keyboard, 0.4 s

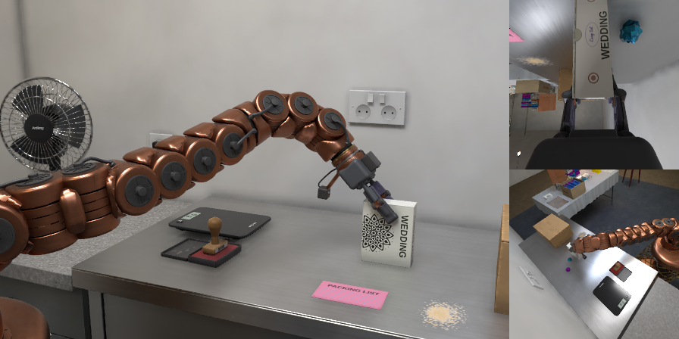R 284 350 1113, 62 73 -28, 41 0 91, 37. Camera 1361, 0 23 97, 100 0 0

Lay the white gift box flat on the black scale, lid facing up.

> a25 r42 w16 k3 q5 l1 x3
